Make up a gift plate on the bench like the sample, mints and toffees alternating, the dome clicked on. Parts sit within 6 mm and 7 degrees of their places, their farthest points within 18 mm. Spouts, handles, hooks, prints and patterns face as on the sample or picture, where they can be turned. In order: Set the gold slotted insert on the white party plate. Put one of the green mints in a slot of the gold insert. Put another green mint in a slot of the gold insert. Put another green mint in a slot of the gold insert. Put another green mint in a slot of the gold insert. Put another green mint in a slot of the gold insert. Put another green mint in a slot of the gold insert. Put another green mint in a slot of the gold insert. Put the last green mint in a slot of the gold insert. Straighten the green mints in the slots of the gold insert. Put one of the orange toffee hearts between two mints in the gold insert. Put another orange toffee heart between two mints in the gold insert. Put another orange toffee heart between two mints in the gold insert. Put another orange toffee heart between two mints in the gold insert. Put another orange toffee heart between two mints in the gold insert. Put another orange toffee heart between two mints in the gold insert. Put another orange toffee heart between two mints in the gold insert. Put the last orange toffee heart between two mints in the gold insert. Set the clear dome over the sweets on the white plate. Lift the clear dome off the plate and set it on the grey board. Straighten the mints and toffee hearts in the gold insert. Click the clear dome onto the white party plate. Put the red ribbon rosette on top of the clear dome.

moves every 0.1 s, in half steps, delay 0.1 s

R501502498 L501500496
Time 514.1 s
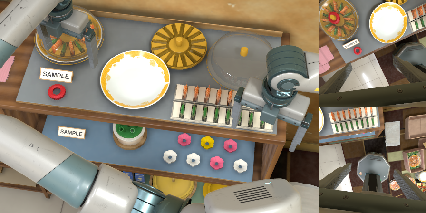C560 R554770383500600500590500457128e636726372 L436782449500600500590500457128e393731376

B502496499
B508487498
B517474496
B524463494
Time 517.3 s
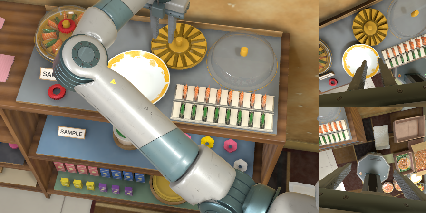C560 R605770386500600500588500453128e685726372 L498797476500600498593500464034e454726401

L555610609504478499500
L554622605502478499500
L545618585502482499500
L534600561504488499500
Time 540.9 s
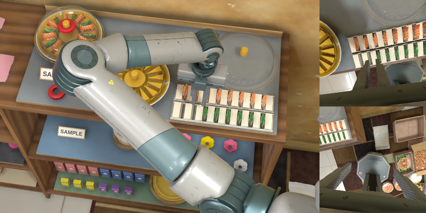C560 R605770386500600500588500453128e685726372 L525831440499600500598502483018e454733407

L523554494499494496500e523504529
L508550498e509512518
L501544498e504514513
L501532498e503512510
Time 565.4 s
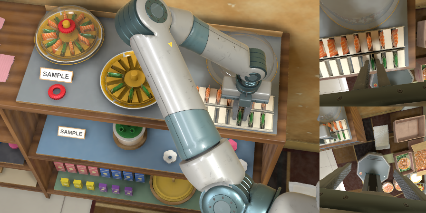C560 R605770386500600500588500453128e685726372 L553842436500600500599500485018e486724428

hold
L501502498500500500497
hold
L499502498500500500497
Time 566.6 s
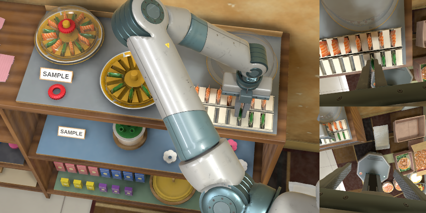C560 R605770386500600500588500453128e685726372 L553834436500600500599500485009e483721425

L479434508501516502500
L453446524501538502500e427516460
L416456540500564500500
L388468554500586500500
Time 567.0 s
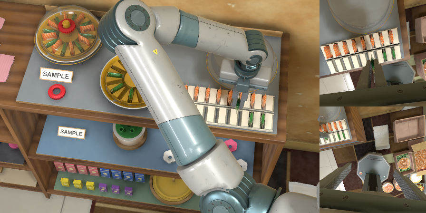C560 R605770386500600500588500453128e685726372 L547824439500600500595500468009e472722418

L372482561500598500500
L368492564501602502500
L366500564501604504500
L366502564501604504500
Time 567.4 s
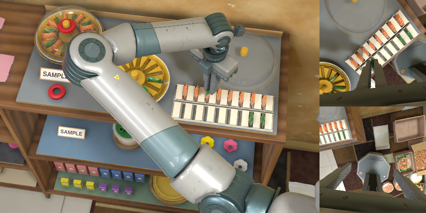C560 R604770386500600500588500453128e685726372 L525821450501600500562499422009e452740408

L364502565501604504500e433634461
L364502565501604504500
L366502564501604504500
L368502564501602504500
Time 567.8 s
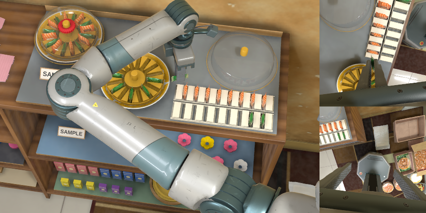C560 R604770386500600500588500453128e685726372 L503821461501600500507500400009e442765402

L372502561503598503500
L373500558503596503500
L373504558501596504500e499520496
L371508559501596504500e494478493
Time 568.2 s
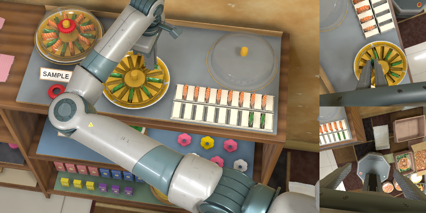C560 R605770386500600500588500453128e685726372 L483822471502600500453501412009e442782401

L388512552501584504500
L414514541503566503500
L445510526503540503500
L470506512503520503500
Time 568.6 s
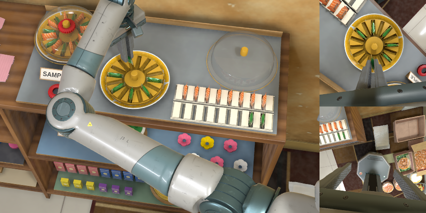C560 R605770386500600500588500453128e685726372 L467824478501600499421500438009e441779400

hold
hold
hold
L501504498
L501526498
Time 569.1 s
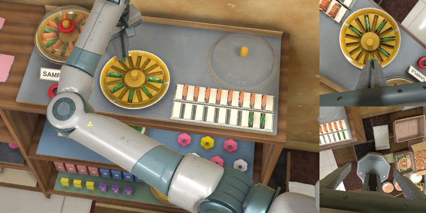C560 R605770386500600500588500453128e685726372 L466824479500600500420500441009e441779400

L501548498
L501558496
L501550496
L501534496
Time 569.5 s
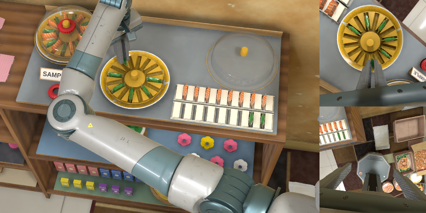C560 R605770386500600500588500453128e685726372 L466830479500600500420500441009e441781400

L501520498
L501512496
L499506496
hold
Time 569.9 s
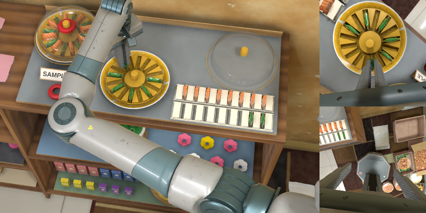C560 R605770386500600500588500453128e685726372 L466835479500600500420500440009e441784399

L499500498502502501509
hold
hold
L501500496500500500500
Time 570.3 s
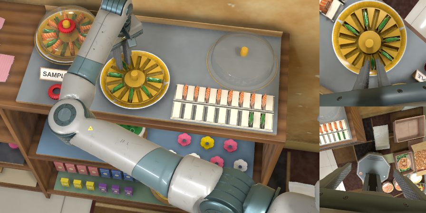C560 R605770386500600500588500453128e685726372 L466835479500600501419500441018e441785399

L501500496
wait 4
L501498496
hold
hold
hold
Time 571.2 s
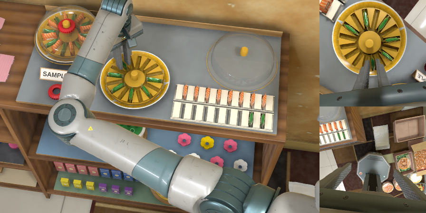C560 R605770386500600500588500453128e685726372 L466835479500600500419500441018e441785399

L501474496
L503450495
L516442489500504500500
L535456478500508500500
L574472461500518500500
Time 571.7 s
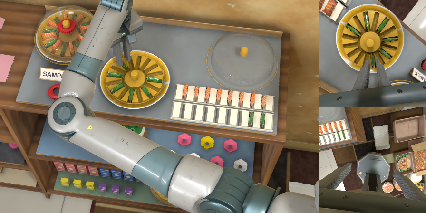C560 R605770386500600500588500453128e685726372 L467828478500600500419500442018e441782400

L607480445500524500500
L635486433500532500500
L647492426500534500500
L653498422498536499500
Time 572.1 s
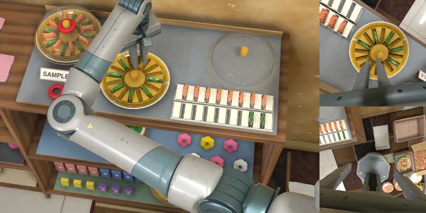C560 R605770386500600500588500453128e685726372 L484825471499600501411500454018e441778400

L655502421498536499500e519358524
L655502421498536499500e539338535
L656502421499536496500e557342542
L658502420499536496500e577350551
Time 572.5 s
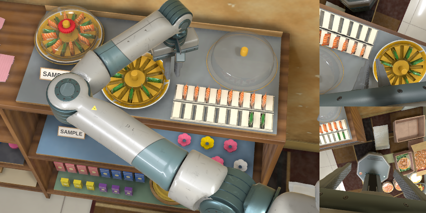C560 R604770386500600500588500453128e685726372 L509824459498600501404498473018e446753405

L658502420499536496500e596368560
L659502422497536497500e613384568
L657506423497536497500
L656518425499536496500
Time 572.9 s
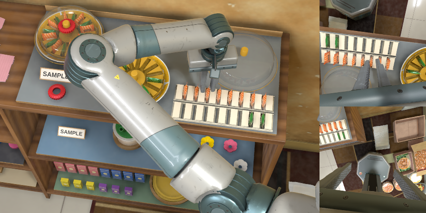C560 R605770386500600500588500453128e685726372 L535824447498600501400498493018e464732416

L646532428499534496500
L619546442499528496500
L586556457499520496500
L549558474
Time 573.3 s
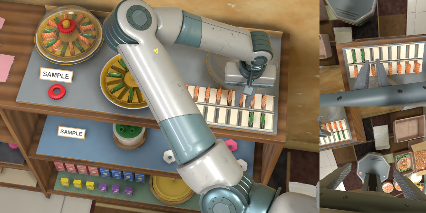C560 R605770386500600500588500453128e685726372 L557829436499600501401499511018e486723427

L523556487
L507548496499502498500
L503542497
L501532498
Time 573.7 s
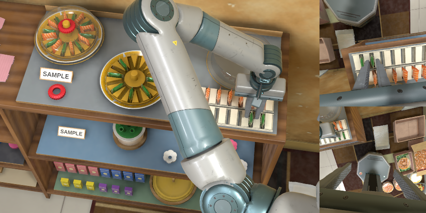C560 R604770386500600500588500453128e685726372 L561838434500600500401500515018e491726432

L501524498
hold
hold
hold
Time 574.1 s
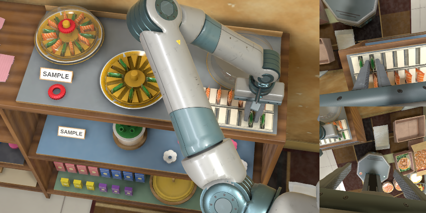C560 R605770386500600500588500453128e685726372 L562842434500600500401500515018e492727433

L501502498
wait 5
L502502499
hold
hold
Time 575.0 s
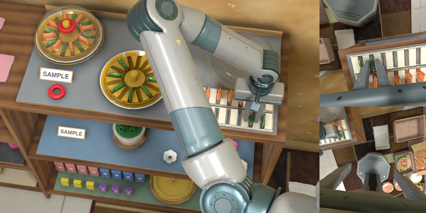C560 R605770386500600500588500453128e685726372 L562842435500600500401500515018e492727433

hold
L499502496500500500497
hold
L499502496500500500497
hold
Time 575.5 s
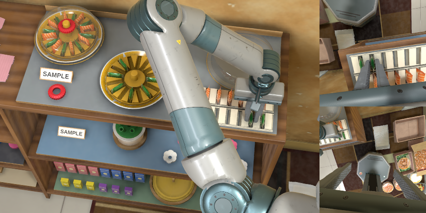C560 R605770386500600500588500453128e685726372 L562842435500600500401500515012e492728433

L501502498500500500497
hold
L501502498500500500497
hold
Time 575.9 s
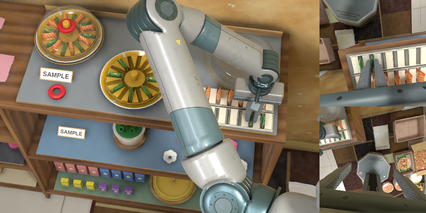C560 R605770386500600500588500453128e685726372 L562842435500600500401500515009e492728433

L499498498
L499478498
L501454498e480480481
L501432498e476470473
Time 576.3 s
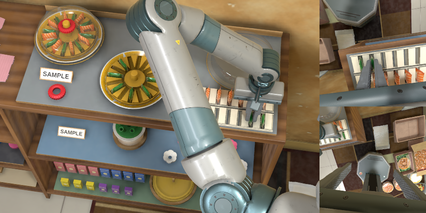C560 R605770386500600500588500453128e685726372 L562839435500600500401500515009e491726432

L499422498500498500500e472468468
L487428504501488502500e466472466
L469440515501472502500e450484464
L435452535500440500500e423500453
